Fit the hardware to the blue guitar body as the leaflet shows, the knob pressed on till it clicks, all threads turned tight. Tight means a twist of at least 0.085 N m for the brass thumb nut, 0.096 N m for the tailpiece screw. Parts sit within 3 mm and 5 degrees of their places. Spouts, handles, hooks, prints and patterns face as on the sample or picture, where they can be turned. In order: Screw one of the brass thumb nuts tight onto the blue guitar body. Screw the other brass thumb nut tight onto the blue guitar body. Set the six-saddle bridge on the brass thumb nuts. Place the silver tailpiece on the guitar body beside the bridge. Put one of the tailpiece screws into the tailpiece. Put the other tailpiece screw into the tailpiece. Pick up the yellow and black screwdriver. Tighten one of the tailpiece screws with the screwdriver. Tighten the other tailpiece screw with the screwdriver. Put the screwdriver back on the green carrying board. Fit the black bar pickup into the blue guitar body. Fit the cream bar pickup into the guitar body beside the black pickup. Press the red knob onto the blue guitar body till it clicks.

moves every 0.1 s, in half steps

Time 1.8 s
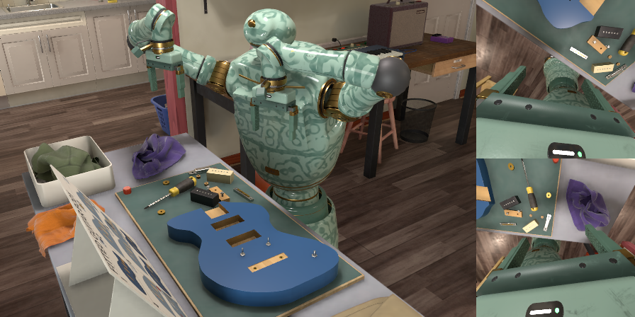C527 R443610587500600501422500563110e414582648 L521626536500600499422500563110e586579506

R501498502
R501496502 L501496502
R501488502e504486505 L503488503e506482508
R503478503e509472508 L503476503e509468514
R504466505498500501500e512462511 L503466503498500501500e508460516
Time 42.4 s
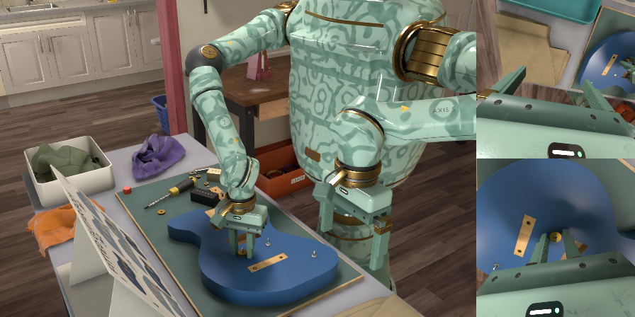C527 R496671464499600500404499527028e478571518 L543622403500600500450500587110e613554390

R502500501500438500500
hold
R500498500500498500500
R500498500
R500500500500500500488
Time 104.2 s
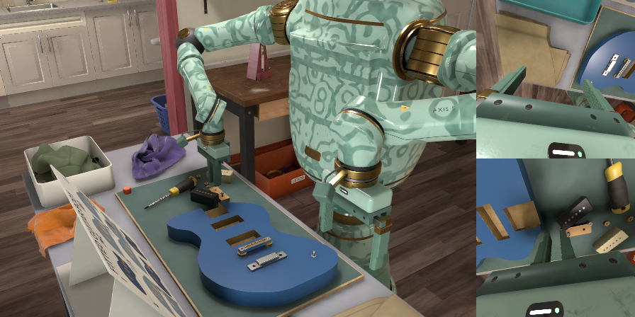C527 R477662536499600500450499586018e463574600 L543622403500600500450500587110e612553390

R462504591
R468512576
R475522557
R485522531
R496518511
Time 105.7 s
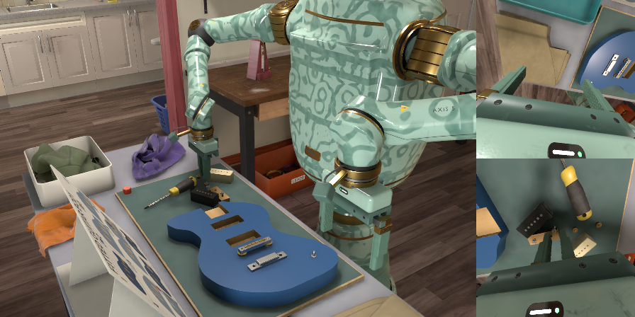C527 R469668554499600501450499586018e471572615 L543622403500600500450500587110e612553390

R507528495
R506532497
R503530499
R502524501
R500516500
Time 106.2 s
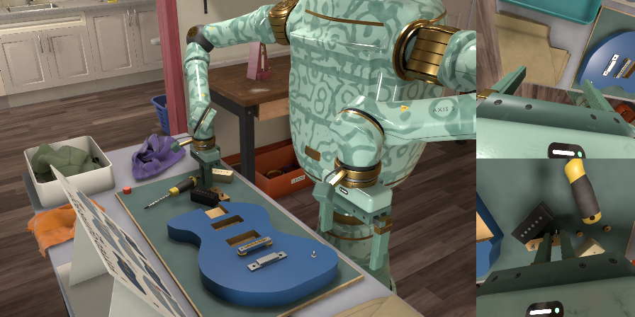C527 R470675554499600501450499586018e470576611 L543622403500600500450500587110e612553390

R500508500
hold
hold
R502500501500500500482
hold
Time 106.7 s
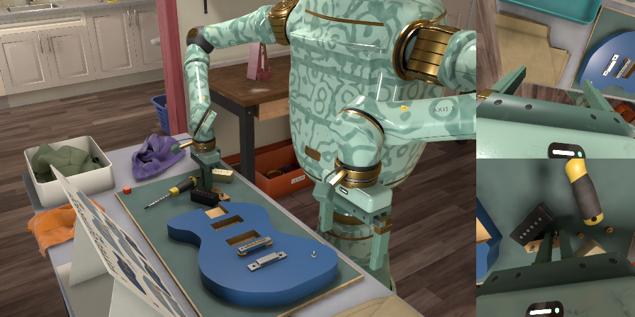C527 R470677554499600501450499586010e469577611 L543622403500600500450500587110e612553390

hold
hold
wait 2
R500470500
R501440498
R506420485
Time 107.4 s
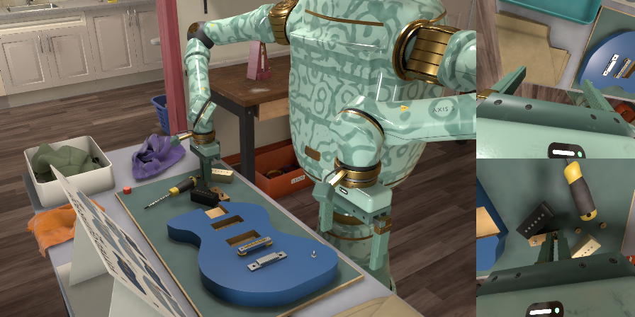C527 R470668553499600501450499586009e470573613 L543622403500600500450500587110e612553390

R512414467500500500500
R521436438
R529466413
R530486399
R531496398
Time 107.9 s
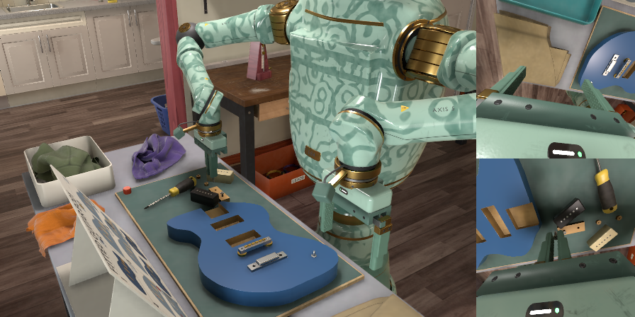C527 R477656532499600501450499587009e463572600 L543622403500600500450501587110e612553390

R532500399
R532498399
R532498399
R532500399
R532500399
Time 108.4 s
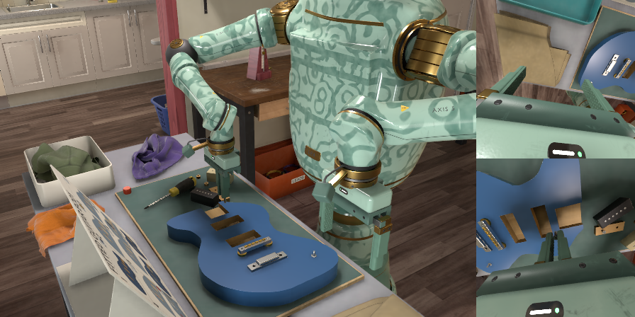C527 R486656503499600501450499587009e459578570 L543622403500600499450501587110e612553390

R532498399
R532498399
R531498398
R531498398
R531500398
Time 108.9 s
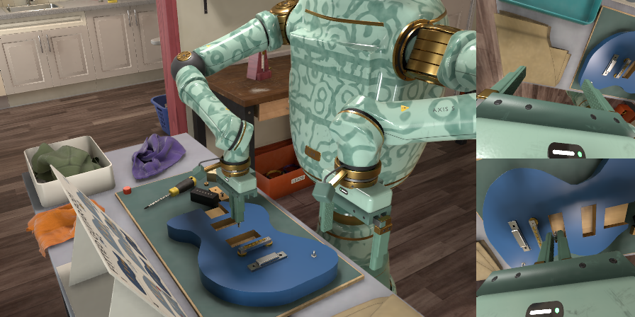C527 R495656475499600501450499587009e466580541 L543622403500600499450501587110e612553390

R531500398
R529504401e558514418
R524514417
R517526438
R508526466
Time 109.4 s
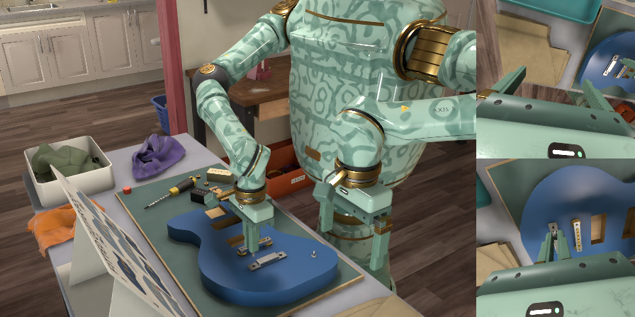C527 R502660452499600501450499587009e481584520 L543622403500600500450500587110e612553390

R501522489
R496512500
hold
R499500502
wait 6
R502502501
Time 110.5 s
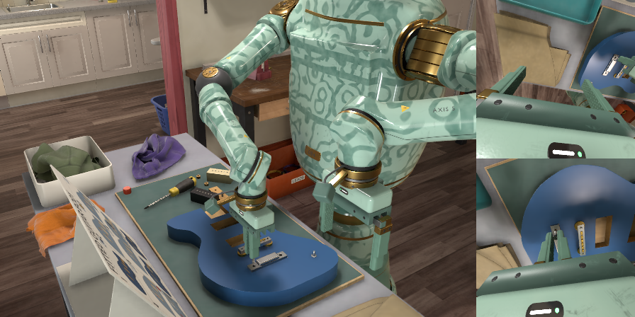C527 R502662452499600500450499587009e483586519 L543622403500600500450500587110e612553390

R502506501
R502508501
R502510501
R502510501
R500510500
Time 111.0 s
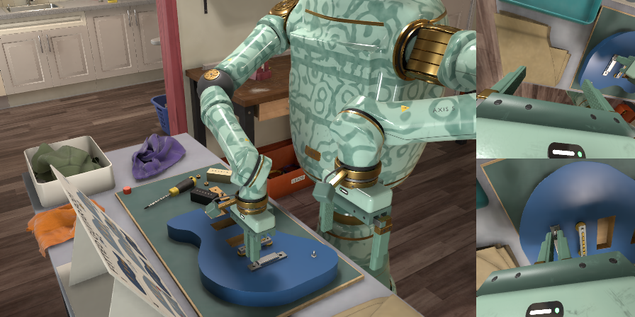C527 R503664452499600500450499587009e484587519 L543622403500600500450500587110e612553390

R500510500
R502510501
R499510502
R499510502
R500512500
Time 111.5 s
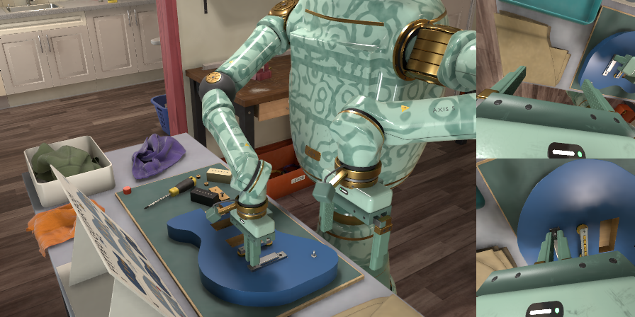C527 R502667452499600500450499587009e485589519 L543622403500600500450500587110e612553390

R500510500
R500510500
R500508500
hold
hold
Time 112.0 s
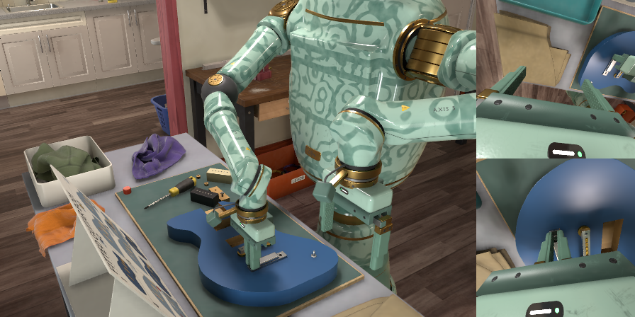C527 R502669452499600500450499587009e486590518 L543622403500600500450500587110e612553390

R500502500500500500512
hold
hold
R502500501
hold
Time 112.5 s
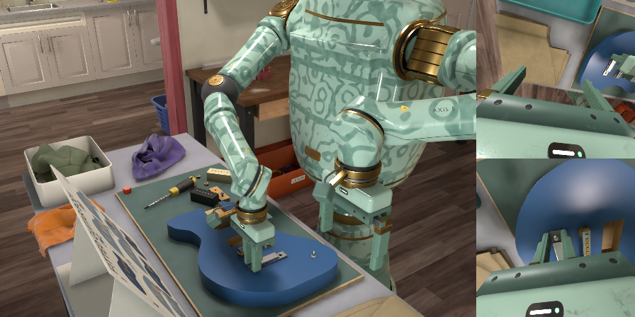C527 R502670452499600500450499587021e486590518 L543622403500600500450500587110e612553390

hold
hold
R499484502
R499468506
R494462531
R489464560
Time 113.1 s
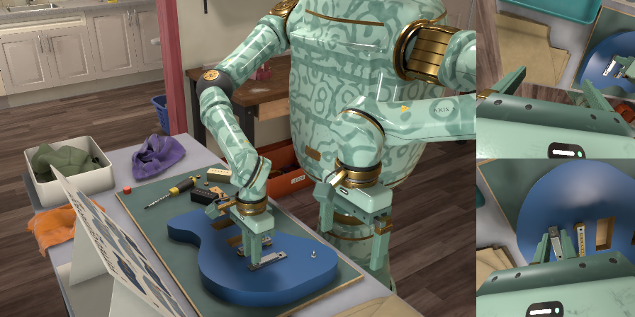C527 R502665453499600500450499587021e482587521 L543622403500600500450500587110e612553390

R483478582e440490569
R480492597e443500580
R480498604
R480500604
R480500604
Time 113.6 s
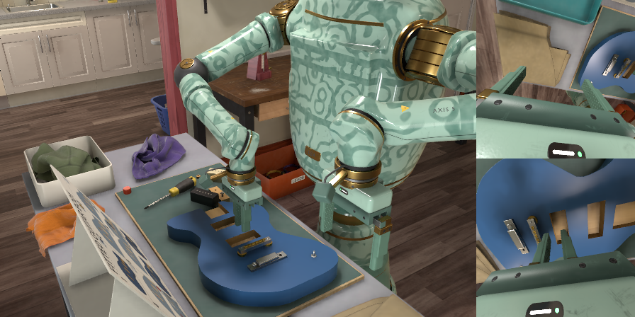C527 R496662480499600500450500587021e466584543 L543622403500600500450500587110e613553390

R480500604
R480500604
R478500603e481492598
R478500603
R480502604
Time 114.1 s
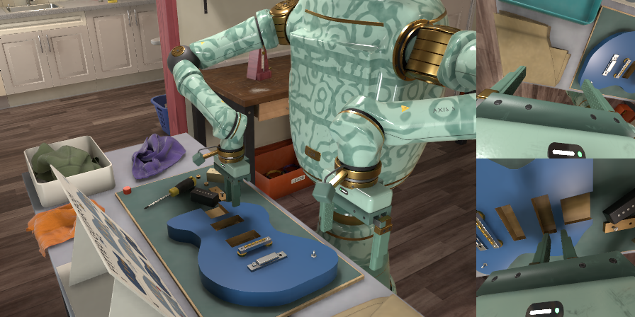C527 R490662508499600500450499587021e460581569 L543622403500600500450500587110e612553390

R479500601
R479500601
R480502599
R481504598
R483512582
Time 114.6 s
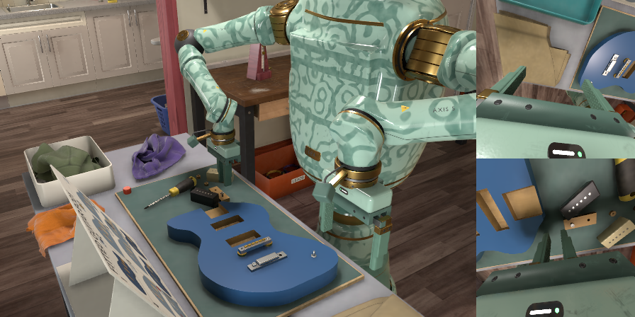C527 R484663536499600500450499586021e463575598 L543622403500600500450500587110e612553390

R487520559
R493522533
R498518512
R500510504
hold
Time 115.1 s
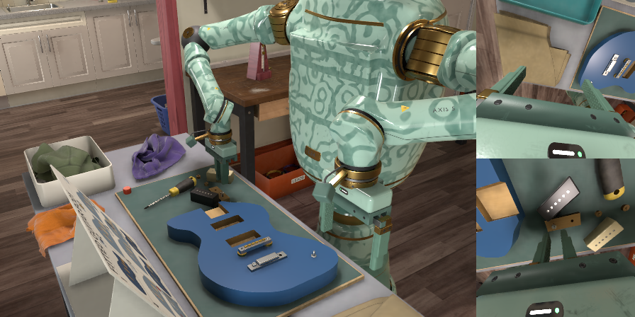C527 R482667545499600501450499586021e466575606 L543622403500600500450500587110e612553390

hold
hold
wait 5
R502514497
R501530494
R500534496
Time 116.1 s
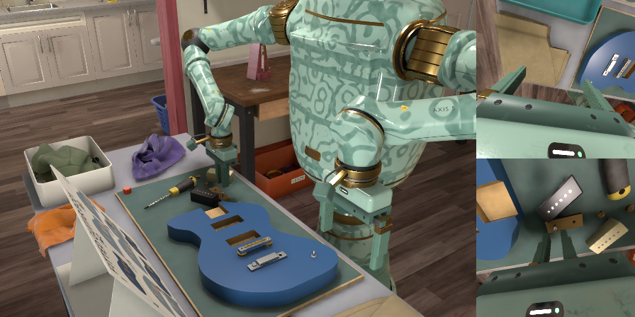C527 R482671544499600501450499586021e466577604 L543622403500600500450500587110e612553390

R500530500
R500524500
R502516501
R500508500
hold
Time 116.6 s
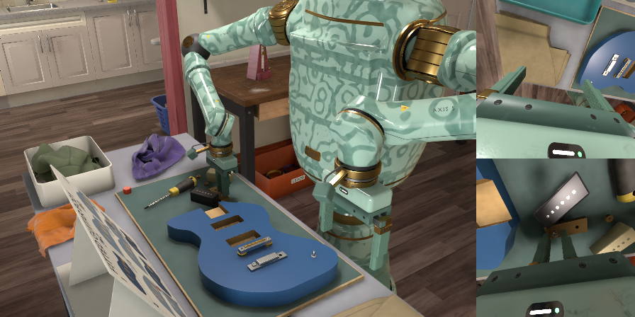C527 R482677544499600501450499586021e466581602 L543622403500600500450500587110e612553390

hold
hold
R500500500500500500479
hold
hold
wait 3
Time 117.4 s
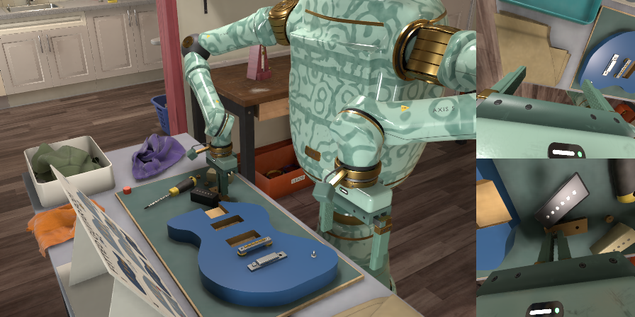C527 R482677544499600501450499586009e466581602 L543622403500600500450500587110e612553390

R502472501
R503444499
R506422490
R513416473
R523436447
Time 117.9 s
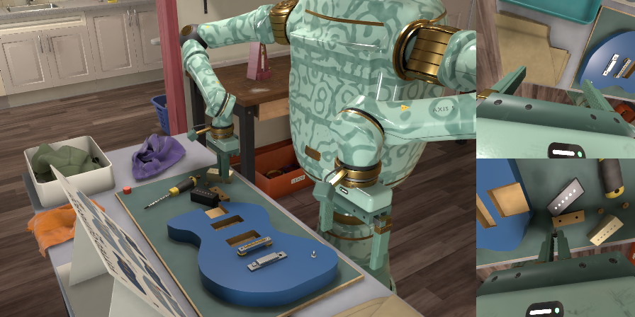C527 R484660540499600501450499587009e465574603 L543622403500600500450500587110e612553390

R536462421
R541484408
R542496406
R542500406
R542498406
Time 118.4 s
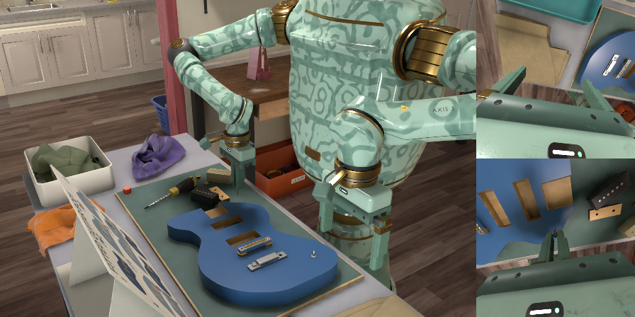C527 R496656514499600501450498587009e459578575 L543622403500600499450501587110e612553390

R542498406
R542500406
R542500406
R542498406
R542500406e539518412
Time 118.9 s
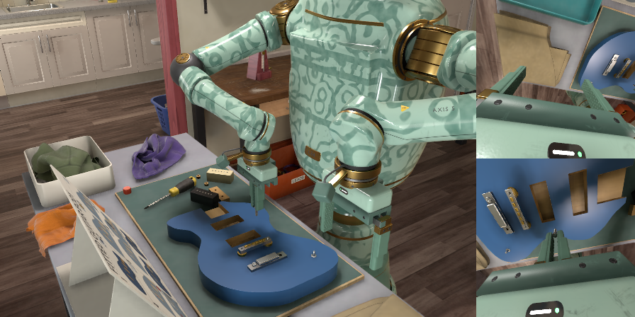C527 R508656488499600501450498587009e464582546 L543622403500600499450501587110e612553390

R542500406e545518417
R542500406
R541504408
R532516424
R522526446
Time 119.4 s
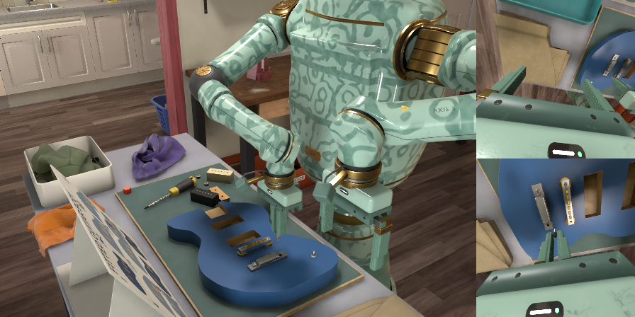C527 R519658464499600501450498587009e478586524 L543622403500600500450500587110e612553390

R511526472
R502520492
R498510499
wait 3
R499500502
hold
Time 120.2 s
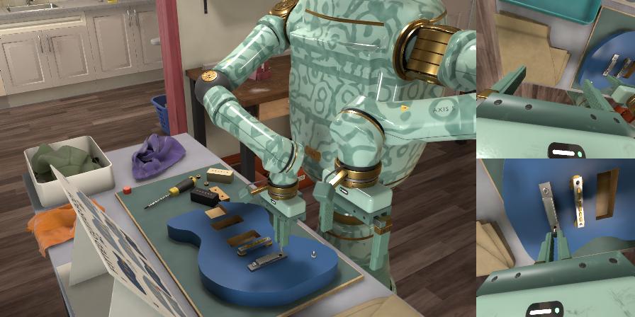C527 R519662462499600500450499587009e482588521 L543622403500600500450500587110e612553390

hold
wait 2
R502502501
R502506501
R500510500
R500510500
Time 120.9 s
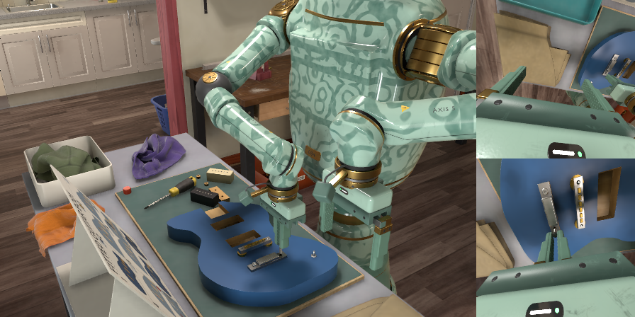C527 R519664462499600501450499587009e483589521 L543622403500600500450500587110e612553390

R500510500
R500510500
R500510500
R502510501
R502510501
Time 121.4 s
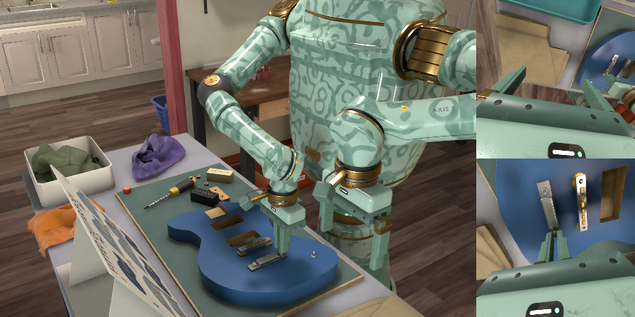C527 R520667462499600500450499587009e484591521 L543622403500600500450500587110e612553390

R500512500
R499512502
R499510502e504512505
R500510500
R502508501
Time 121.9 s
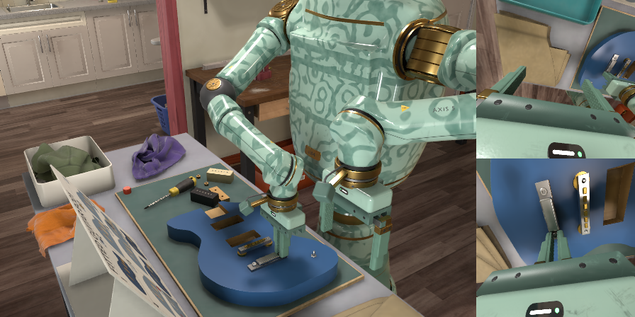C527 R519670462499600500450499587009e485593522 L543622403500600500450500587110e612553390

hold
hold
R500500500
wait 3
R500500500500500500512
hold
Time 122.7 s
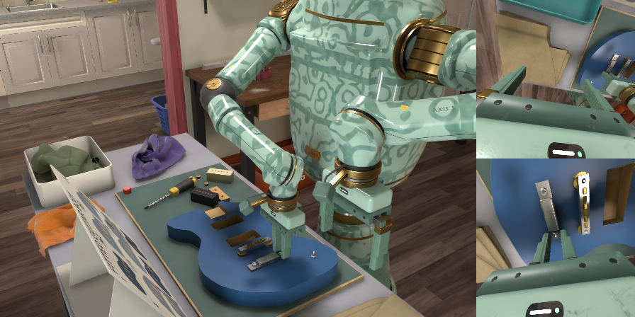C527 R519670462499600500450499587021e485593522 L543622403500600500450500587110e612553390

hold
hold
R502484501
R497468505500504500517
R486460520500516500500
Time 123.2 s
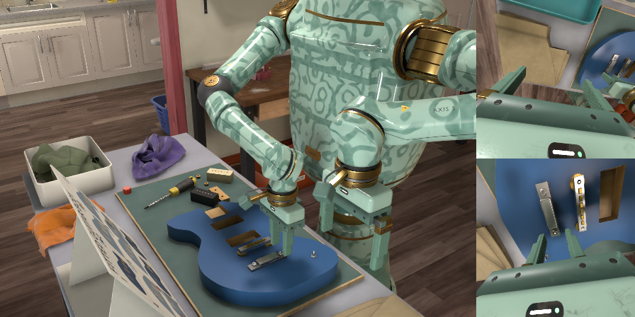C527 R519665462499600500453499588038e483591522 L543622403500600500450500587110e612553390

R473458535500532500500
R461472552500544500500
R455488559500552500500
R451496562501556498500e464514571
R451500562501556498500e469516574
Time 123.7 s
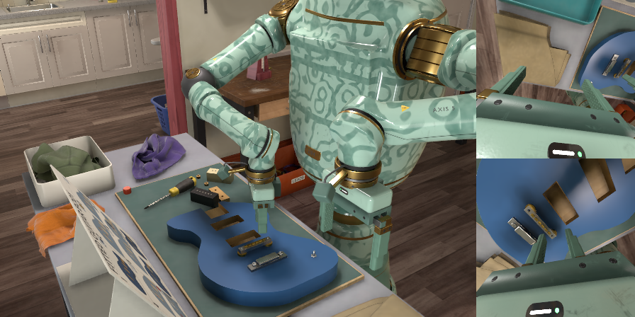C527 R507660477499600500497500600038e472590537 L543622403500600500450500587110e612553390

R453500563500554500500e468502569
R453500563502554501500e470492566
R452500560502554501500
R452500560500554500500
R453500563500554500500
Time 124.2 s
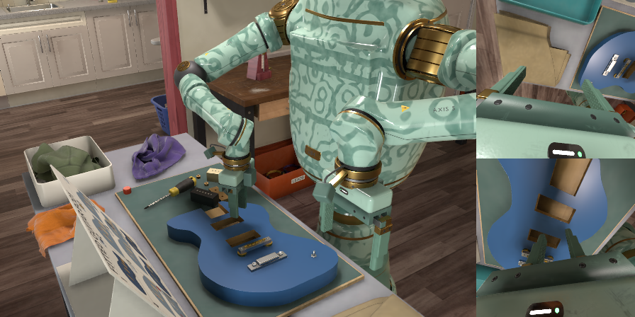C527 R493660494499600500548500588038e465590557 L543622403500600500450500587110e612553390

R453500563500554500500
R451500562500554500500
R453500563503554499500
R453500563503556499500
R452498560500554500500
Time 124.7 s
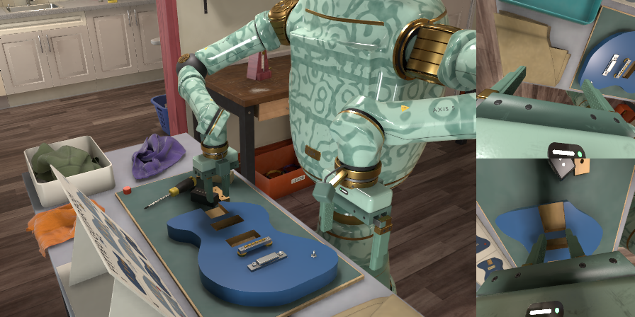C527 R480660512500600501586499551038e464590579 L543622403500600500450500587110e612553390

R452500560499554502500
R451500562500554500500
R451500562500554500500
R454500561502554501500
R454500561502554501500
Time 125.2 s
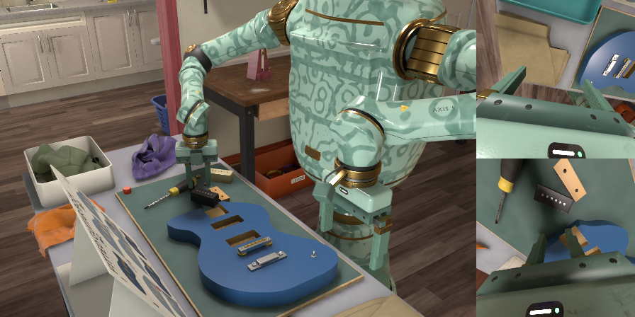C527 R466661529500600501600500501038e468588598 L543622403500600500450500587110e612553390

R451500562500554500500
R451500562500554500500
R451498562500554500500
R452498560499554502500
R454502561499554502500
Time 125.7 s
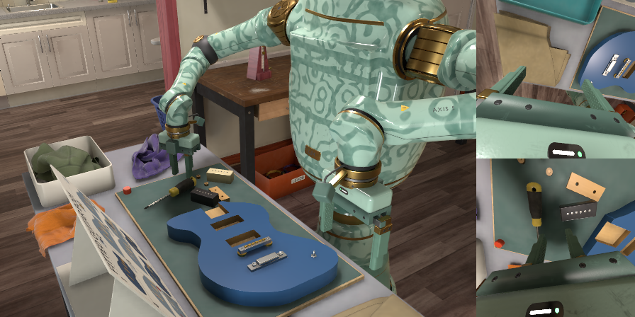C527 R453661546500600500587500450038e473584612 L543622403500600500450500587110e612553390

R459504552500546500500
R466504543502536501500
R478506527502524501500
R488508514500514500500
R497506505
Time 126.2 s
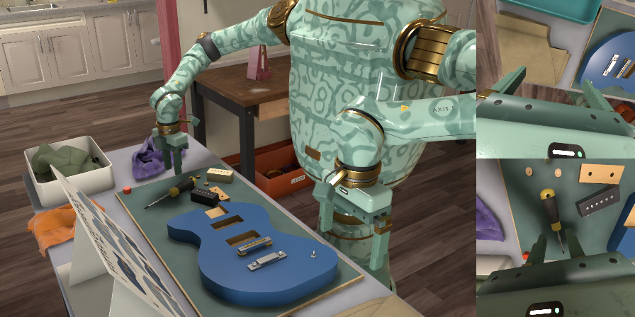C527 R446663554500600500571500429038e476583616 L543622403500600500450500587110e612553390

hold
hold
hold
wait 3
R498524499
R496548495500498500500
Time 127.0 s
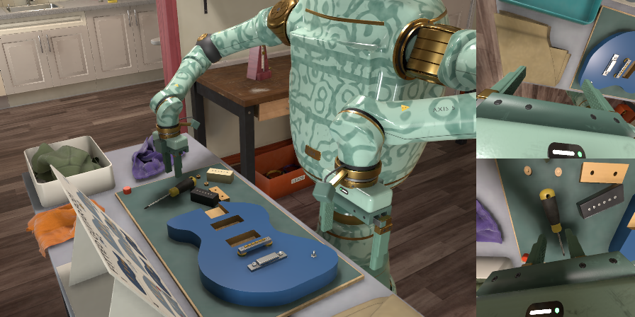C527 R446667554501600500571500430038e476584616 L543622403500600500450500587110e612553390

R496558495
R496558495499496502500
R498550499
R500538500
R500526500
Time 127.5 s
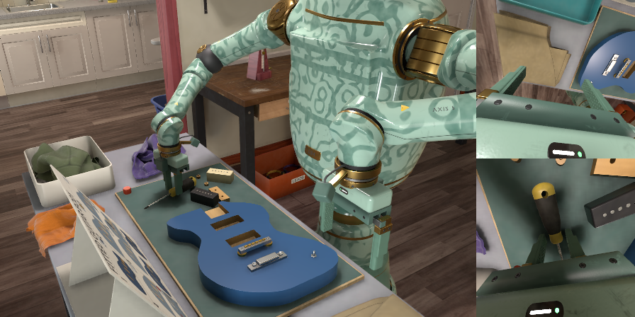C527 R445680553500600500572500431038e476591611 L543622403500600500450500587110e612553390

R500518500
R500510500
hold
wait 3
R500498500500500500462
hold
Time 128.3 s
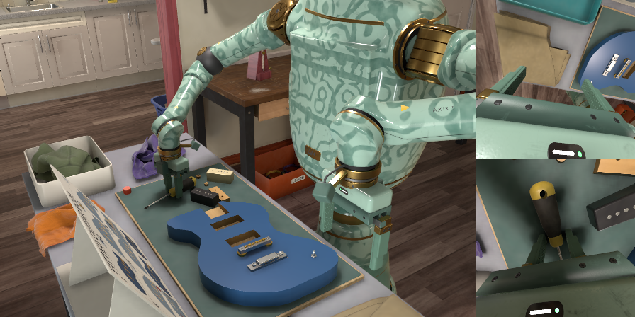C527 R445682553500600500572500431036e476593610 L543622403500600500450500587110e612553390

hold
hold
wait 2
R502472501 L492496523500500500460
R503440499501502498500 L481494549500498500460
R506416497501504494500 L474490566500498500460
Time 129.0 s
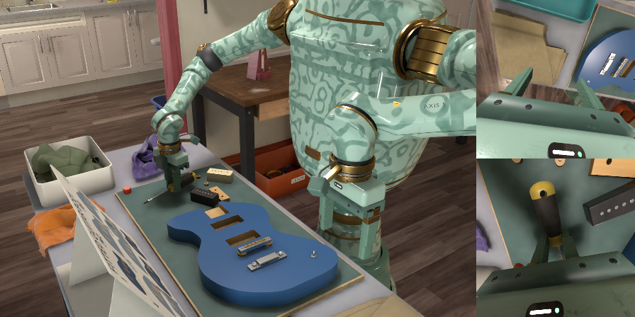C527 R445675553500600500572500431026e476589612 L541621408500600499450501587070e609552390

R515404490500508488500 L469490574500498500475
R532412477498520476500 L468490576
R549430463498530462500 L470490577
R556452458497534457500 L467490578502498501500
R557468457496536454500 L467488578
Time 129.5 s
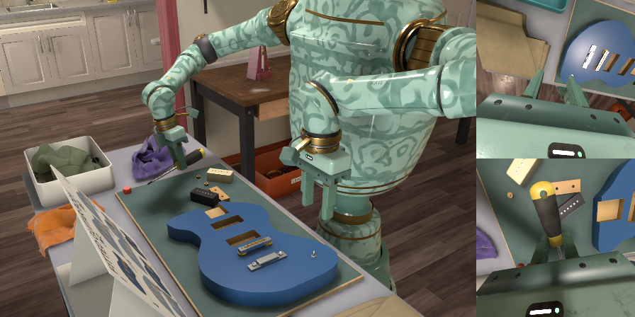C527 R455655546525597496554483418026e473584612 L531619429500600499449501586045e589546389

R558478455496536454500 L469488579502498501500
R556480454497536457500 L470488577500498500500e414470525
R555480453497536457500 L468490576500498500500e412468533
R554478455495536456500 L468490576
R554478455495536456500 L468488576502498501500
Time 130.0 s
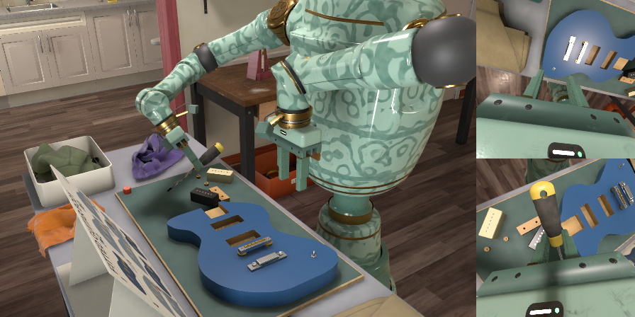C527 R470649533558578478511466407025e473590607 L522616451500600498447501585045e564538397

R552478454495536456500 L468490576
R550478453496536459500e525540500 L468490576502498501500
R550478453496536459500 L467490578
R549478454495536456500 L467488578500498500500
R547476453495536456500 L468488576
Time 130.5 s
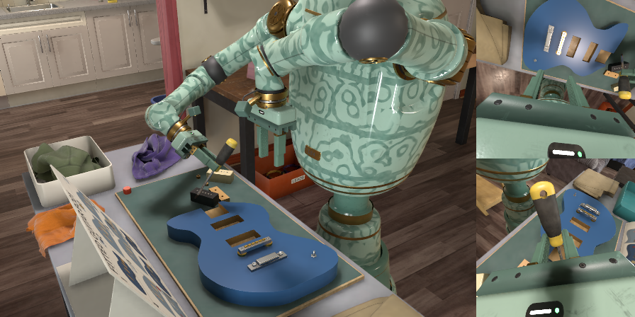C527 R484643519573549453464468412025e480600607 L512613472500600499445501584045e544533413

R546476452497536457500 L468490576502498501500
R546476452496534459500 L468490576502498501500
R546476452494536458500 L468490576e454498568
R543476453496536459500 L468490576500498500500e459500569
R536480461497530464500 L470490568e466504559
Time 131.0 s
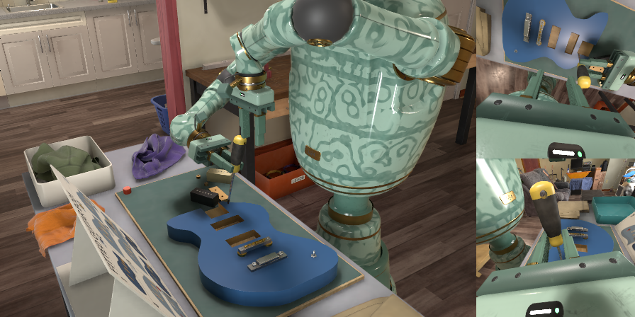C527 R496636506566517427428488432025e492611610 L503610494500600499444501583045e530531432

R527484469495524472500 L475492557501498503500e476502551
R519490479497516482500 L484496539
R511494488499510490500 L492496523
R506496494500504496500 L495496509
hold
